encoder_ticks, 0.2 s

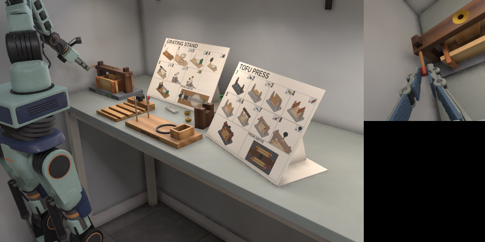R joints -56 41 -15 113 50 -23 14, 562 351 144, 75 15 -65, -16 -90 -40, 16. Torso joints 453. Base. Camera -738 -1237 612, 74 56 -37, 59 -81 -5
1413,2514,1880,3335,2619,1785,2204,16,453,0,0,2048

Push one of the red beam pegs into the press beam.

1421,2517,1881,3328,2613,1789,2205,8,453,0,0,2048
